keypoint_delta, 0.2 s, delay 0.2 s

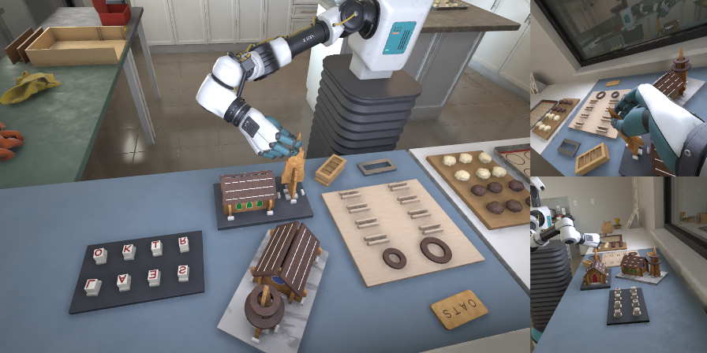R 92 420 545, 83 51 20, 24 -1 -97, 2, tips 15 38 124, 21 56 124, 3 55 123, -10 40 66, -22 39 59. Base. Camera 624, 3 70 71, 100 -4 0

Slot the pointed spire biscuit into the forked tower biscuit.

R500511500502500496499500504t501512496i499495498m500495498r500500500l500500500 B500500500
